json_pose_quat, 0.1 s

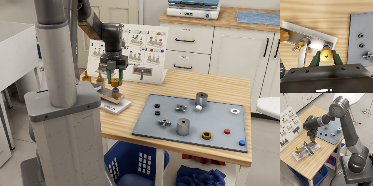R 411 -311 129, 0 0 -100, -64 -77 0, 40. Base. Camera -660 67 737, 78 -36 -51, -42 -91 0
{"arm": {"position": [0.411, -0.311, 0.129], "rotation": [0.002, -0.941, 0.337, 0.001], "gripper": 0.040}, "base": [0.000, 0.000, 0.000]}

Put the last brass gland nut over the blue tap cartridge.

{"arm": {"position": [0.412, -0.311, 0.123], "gripper": 0.030}}
